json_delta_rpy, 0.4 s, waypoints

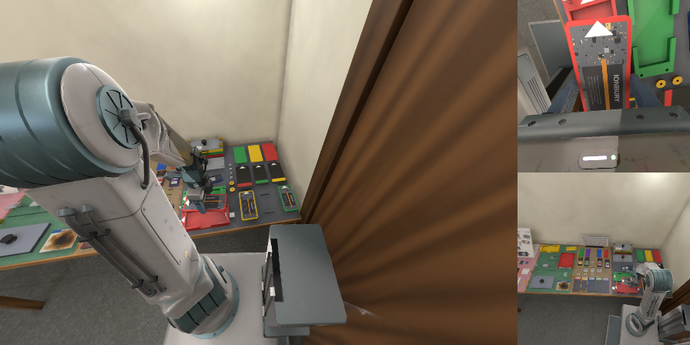R 122 -304 136, 0 0 -100, 0 -100 0, 75. Base. Head -91 47. Camera -78 71 704, -1 -68 -74, -100 2 0

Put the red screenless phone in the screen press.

{"arm": {"position": {"x": 24.1, "y": 5.5, "z": -72.0}, "rotation": {"roll": -0.1, "pitch": -0.1, "yaw": 7.9}, "grip": 0.64}, "head": {"pan": 0.1, "tilt": 0.0}}
